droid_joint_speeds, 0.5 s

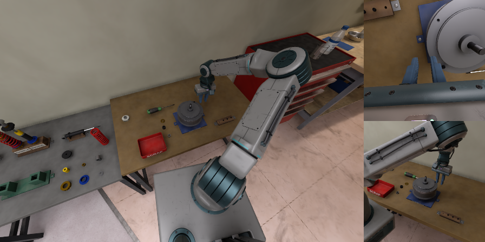R joints 54 57 59 103 -58 57 25, 559 -125 142, 0 1 -100, -8 100 1, 22. Torso joints 596. Base. Head -12 55. Camera -6 135 796, 55 -12 -82, -22 -98 0

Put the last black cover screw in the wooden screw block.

[-0.36, 0.02, -0.28, -0.16, 0.14, -0.13, 1.22, 0.79, 0.001, 0.000, 0.000, 0.000, 0.00, 0.00]
